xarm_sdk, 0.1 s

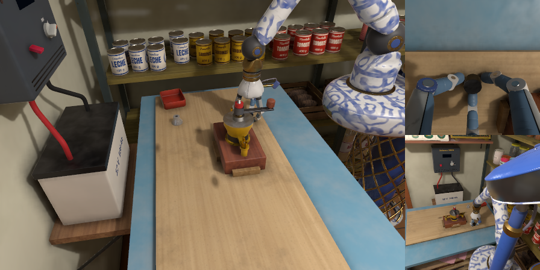R 505 -7 30, 0 0 -100, 51 86 0, 33, tips 0 -24 146, 22 13 146, -21 12 146. Base. Camera 771 828 593, -9 -80 -60, -99 14 -5
arm.set_servo_cartesian([504.7, -6.8, 29.6, -179.9, -0.2, 149.6])
arm.set_gripper_position(199)
arm.move_thumb(0.0, -24.3, 146.3)
arm.move_index(21.7, 12.6, 146.1)
arm.move_middle(-21.1, 12.3, 145.7)
base.move(0.0, 0.0, 0.0)

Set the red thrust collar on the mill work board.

arm.set_servo_cartesian([504.7, -6.8, 30.0, -179.9, -0.2, 149.6])
arm.set_gripper_position(234)
arm.move_thumb(0.0, -27.0, 146.6)
arm.move_index(24.3, 14.1, 146.5)
arm.move_middle(-23.9, 14.0, 146.0)
base.move(0.1, 0.1, 0.0)
